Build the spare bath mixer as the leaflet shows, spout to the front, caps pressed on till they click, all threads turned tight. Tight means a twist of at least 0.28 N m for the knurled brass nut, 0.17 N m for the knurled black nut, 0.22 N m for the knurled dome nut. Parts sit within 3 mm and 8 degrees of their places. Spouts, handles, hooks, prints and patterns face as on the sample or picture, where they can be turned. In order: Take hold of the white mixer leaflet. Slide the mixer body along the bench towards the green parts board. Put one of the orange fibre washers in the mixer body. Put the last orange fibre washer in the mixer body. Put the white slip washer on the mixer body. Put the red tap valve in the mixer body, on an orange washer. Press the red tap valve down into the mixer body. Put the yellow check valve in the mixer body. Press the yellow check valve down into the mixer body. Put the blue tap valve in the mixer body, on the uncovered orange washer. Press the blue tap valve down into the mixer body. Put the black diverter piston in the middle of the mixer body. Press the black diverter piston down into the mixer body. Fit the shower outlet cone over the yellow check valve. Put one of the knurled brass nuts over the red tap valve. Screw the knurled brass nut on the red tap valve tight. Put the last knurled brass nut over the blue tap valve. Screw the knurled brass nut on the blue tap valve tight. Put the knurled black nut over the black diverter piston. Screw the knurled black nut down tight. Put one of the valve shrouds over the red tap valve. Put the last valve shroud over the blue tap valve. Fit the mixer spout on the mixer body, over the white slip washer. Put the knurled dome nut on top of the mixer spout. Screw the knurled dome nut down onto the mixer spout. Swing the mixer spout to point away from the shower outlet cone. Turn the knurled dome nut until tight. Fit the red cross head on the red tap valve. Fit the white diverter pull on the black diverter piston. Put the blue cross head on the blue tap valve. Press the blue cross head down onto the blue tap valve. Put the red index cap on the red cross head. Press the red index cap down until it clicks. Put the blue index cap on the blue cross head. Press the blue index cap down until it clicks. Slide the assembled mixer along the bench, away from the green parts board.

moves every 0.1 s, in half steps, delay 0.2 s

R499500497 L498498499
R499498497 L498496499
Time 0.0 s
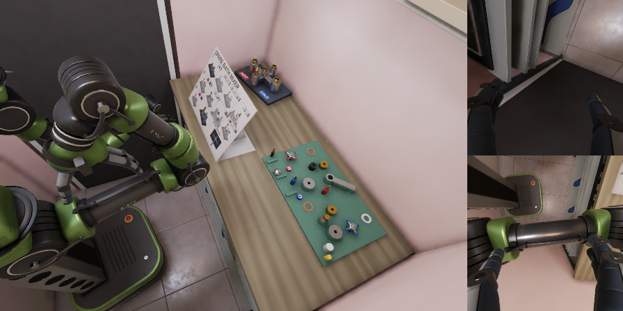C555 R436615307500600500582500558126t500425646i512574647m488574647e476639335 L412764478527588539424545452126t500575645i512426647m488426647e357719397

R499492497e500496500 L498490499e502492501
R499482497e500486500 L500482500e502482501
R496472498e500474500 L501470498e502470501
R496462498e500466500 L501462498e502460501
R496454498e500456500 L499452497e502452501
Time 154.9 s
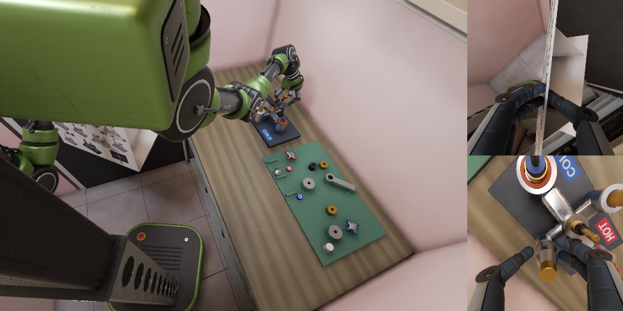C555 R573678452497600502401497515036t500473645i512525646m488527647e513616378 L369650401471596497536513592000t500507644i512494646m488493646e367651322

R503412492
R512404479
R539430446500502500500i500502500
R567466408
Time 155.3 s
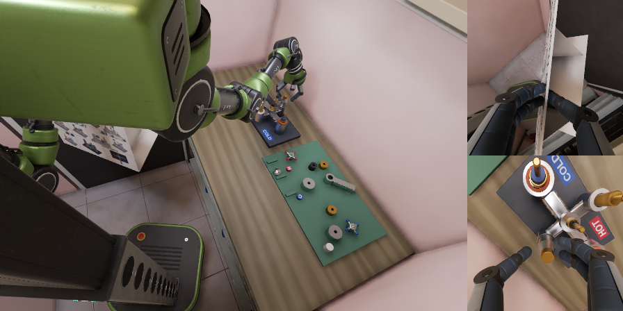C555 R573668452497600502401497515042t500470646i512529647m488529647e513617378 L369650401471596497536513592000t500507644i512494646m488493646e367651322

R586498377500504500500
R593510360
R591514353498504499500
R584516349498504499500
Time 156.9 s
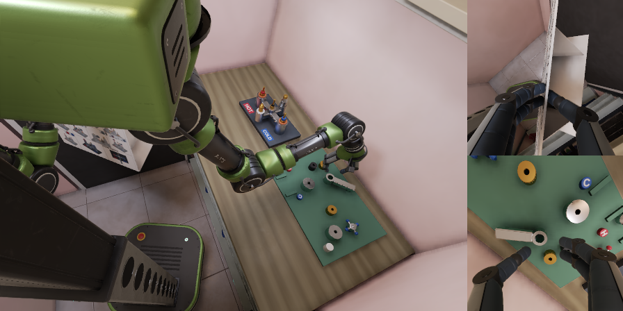C555 R612678358499600501403499522044t500469646i512530647m488530647e517640332 L369650401471596497536513592000t500507644i512494646m488493646e367651322

R487544367498504499500
R486540396
R491532434
R494528464
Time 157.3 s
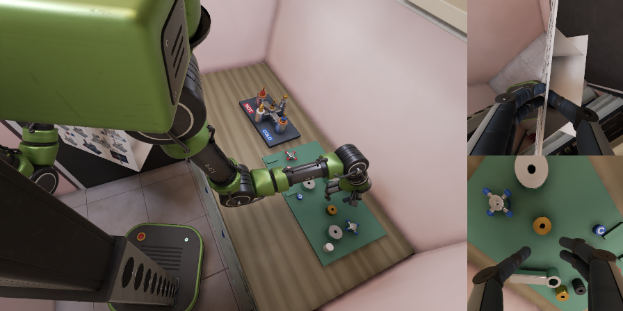C555 R611686333499600501403499524044t500469646i512530647m488530647e511644322 L369650401471596498536513592000t500507644i512494646m488493646e367651322

R496518485
hold
hold
hold
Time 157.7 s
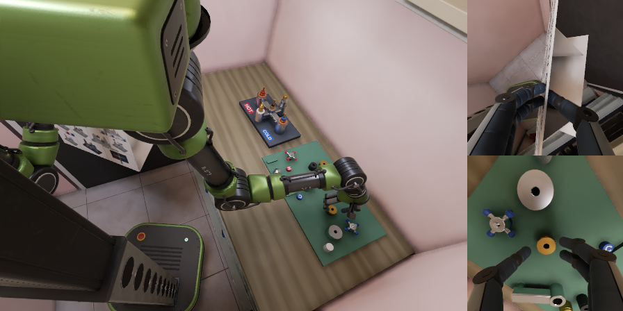C555 R610691327499600500403499525044t500469646i512530647m488530647e508645320 L369650401471596497536513592000t500507644i512494646m488493646e367651322

hold
hold
Li500523487m500524486
hold
R500498497
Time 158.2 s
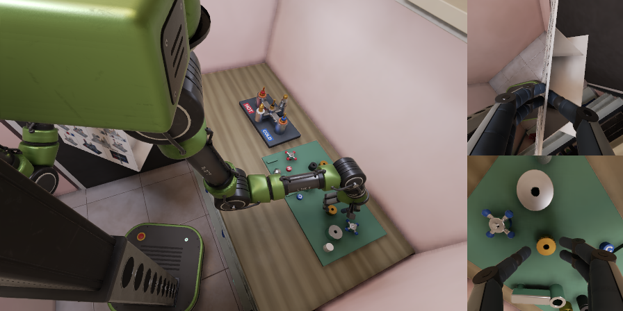C555 R610691327499600500403499525044t500469646i512530647m488530647e508646319 L369650401471596497536513592000t500507644i512494646m488493646e367651322

hold
R500498497
hold
hold
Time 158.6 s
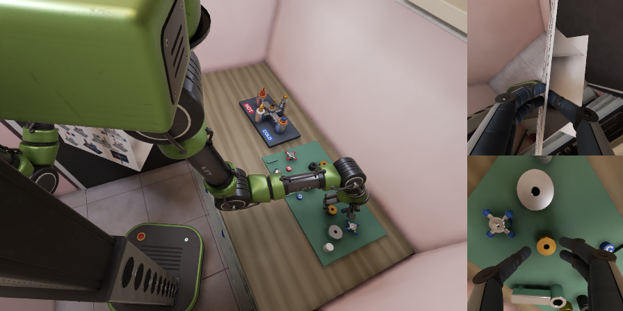C555 R610691327499600500403499525044t500469646i512530647m488530647e508646320 L369650401471596497536513592000t500507644i512494646m488493646e367651322

R498512503500500497500
R497526508
R497538508
R498536503
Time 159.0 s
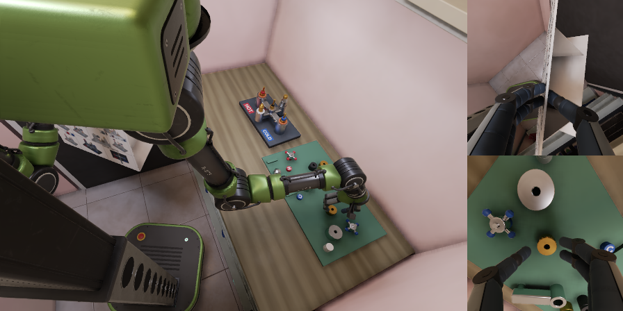C555 R610691327500600500403500525044t500469646i512530647m488530647e508646320 L369650401471596497536513592000t500507644i512494646m488493646e367651322

R497524500
hold
hold
Rt500504500i500496500m500496500
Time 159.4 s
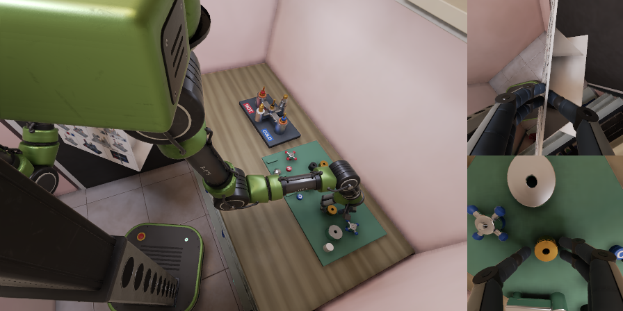C555 R610697328500600500403500525044t500469646i512530647m488530647e507646320 L369650401471596497536513592000t500507644i512494646m488493646e367651322

Rt500505500i500495500m500495500
R500498497t500505500i500495500m500495500
Rt500505500i500495500m500495500
Rt500505500i500495500m500495500
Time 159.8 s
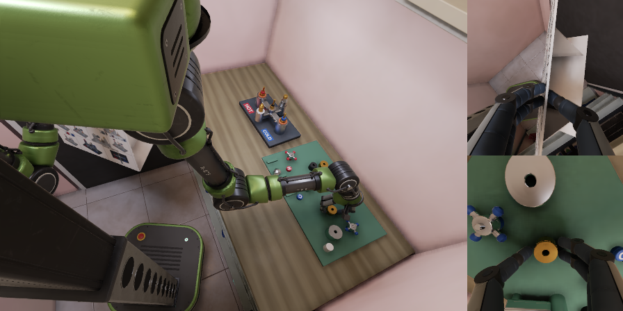C555 R610698328500600500403500525038t500472646i512527647m488527647e507646320 L369650401471596497536513592000t500507644i512494646m488493646e367651322

Rt500505500i500495500m500495500
Rt500500499i500500499m500495500
Rt500506498i500496499m500496499
Rt500513495i500491497m500492497
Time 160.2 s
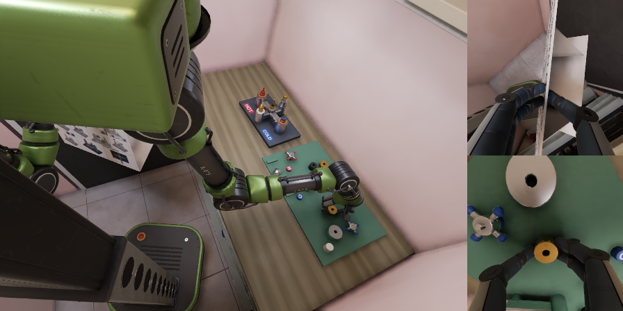C555 R610698328500600500403500525029t500477646i512523647m488522647e507646320 L369650401471596497536513592000t500507644i512494646m488493646e367651322

Rt500518494i500487497m500489496
Rt500516494i500488496
Rt500515495m500488496
Ri500487496
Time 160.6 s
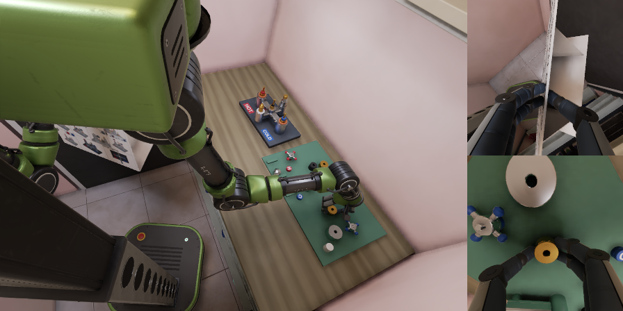C555 R610698328500600500403500525026t500478645i512522646m488521647e507646320 L369650401471596497536513592000t500507644i512494646m488493646e367651322

hold
hold
R499468502
R501442513500498500500
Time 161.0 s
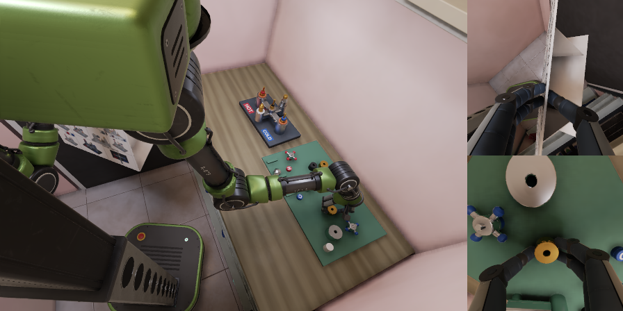C555 R610698328500600500403500525026t500479645i512522646m488521647e507646320 L369650401471596497536513592000t500507644i512494646m488493646e367651322

R504424552500492500500
R505426595500484500500
R505434634500478500500
R500440653500476500500
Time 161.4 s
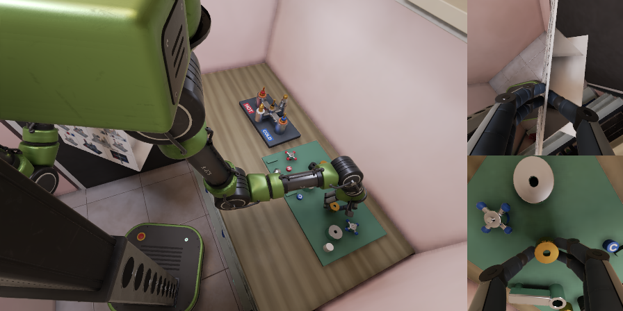C555 R610691331500600500403500523026t500479645i512522646m488521647e508645321 L369650401471596498536513592000t500507644i512494646m488493646e367651322

R493444663502474501500
R486446663500474503500
R475450662500474503500
R467450661500476500500
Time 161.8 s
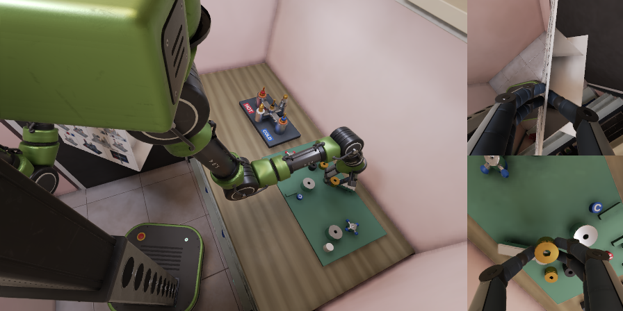C555 R611681355501600499401501511026t500479645i512522646m488521647e513643328 L369650401471596497536513592000t500507644i512494646m488493646e367651322

R459452663500476500500
R453454661500476500500
R444458659500474500500
R437460656502476501500
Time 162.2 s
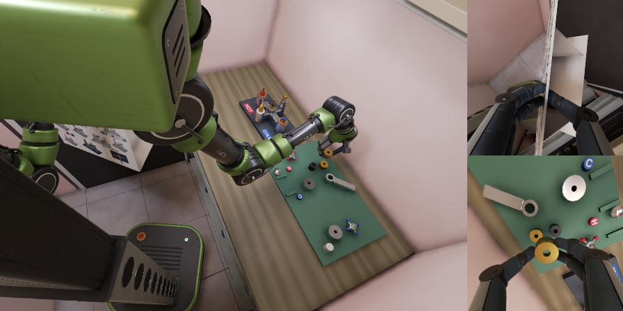C555 R607673382500600499400500496026t500479645i512522646m488521647e517639339 L369650401471596498536513592000t500507644i512494646m488493646e367651322

R429462653502476501500
R421464650502476501500
R415466646500476500500
R407468643500476500500
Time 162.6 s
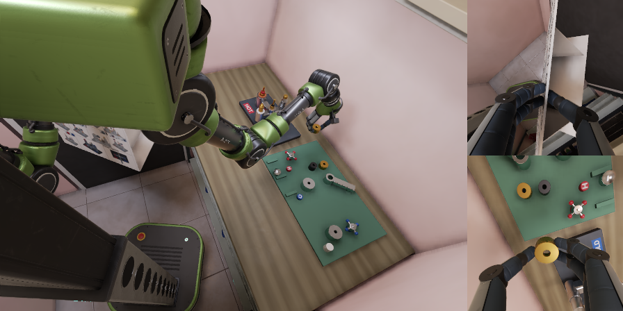C555 R597667409499600498402499482026t500479645i512522646m488521647e517634351 L369650401471596497536513592000t500507644i512494646m488493646e367651322

R401470638499476502500
R393474635499476502500
R385482629500476500500
R380488626500478500500
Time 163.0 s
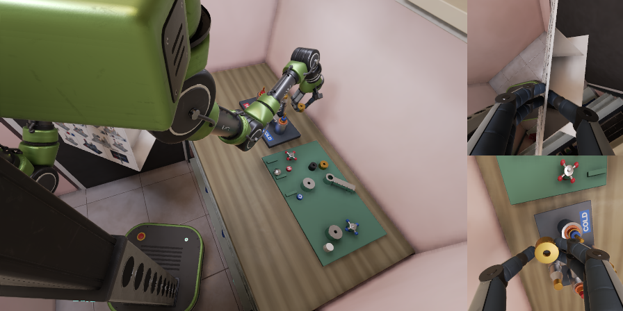C555 R580662436499600497406499467026t500479645i512522646m488521647e513627366 L369650401471596497536513592000t500507644i512494646m488493646e367651322

R376494618502478501500t500514495m500487495
R378498607502478501500
R396504586502482501500
R422510560500488500500
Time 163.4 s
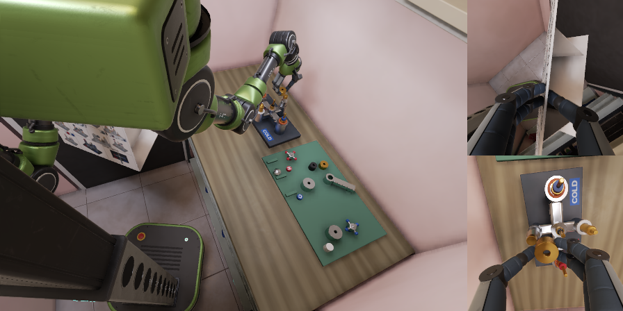C555 R563660455500600497410498456026t500479645i512522646m488521647e508623374 L369650401471596497536513592000t500507644i512494646m488493646e367651322

R455508532500494500500
R481504513
hold
hold
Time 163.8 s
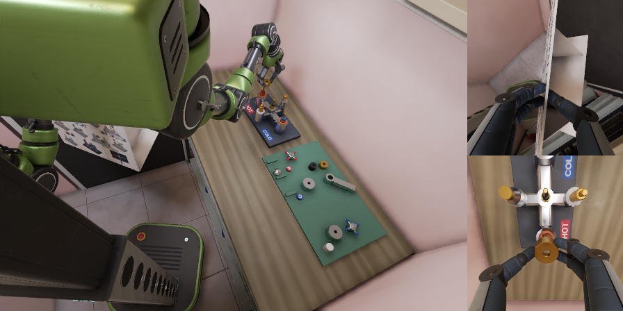C555 R549662467500600496414498449026t500479645i512522646m488521646e503620380 L369650401471596497536513592000t500507644i512494646m488493646e367651322

R500498497
hold
hold
hold
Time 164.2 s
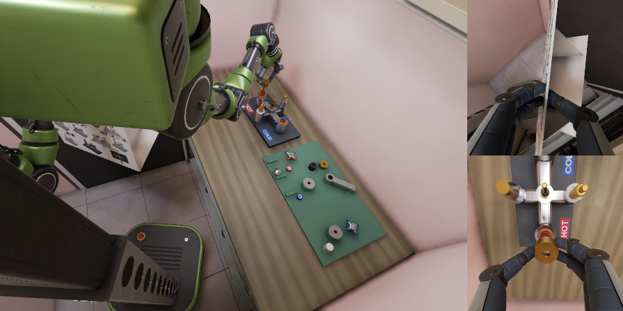C555 R548662468500600497414498449026t500479645i512522646m488521646e502620381 L369650401471596497536513592000t500507644i512494646m488493646e367651322

hold
hold
hold
R497502498
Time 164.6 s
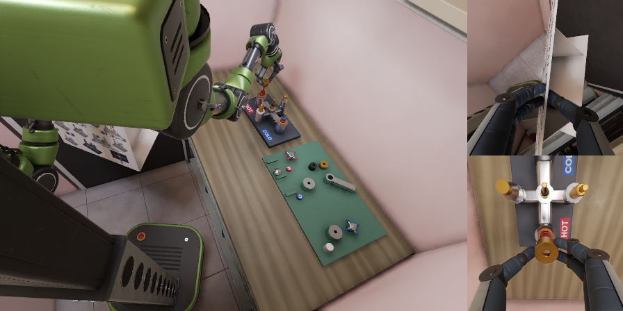C555 R548662468500600497414498449026t500479645i512522646m488521646e502620381 L369650401471596497536513592000t500507644i512494646m488493646e367651322

R497510498
R497520498
R498526496
R500528497
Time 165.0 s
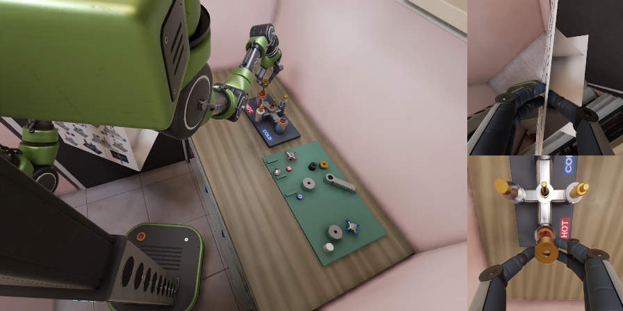C555 R548664468500600497414498449026t500479645i512522646m488521646e502620380 L369650401471596497536513592000t500507644i512494646m488493646e367651322

R500526497
R500524497
R498520496
R498512496
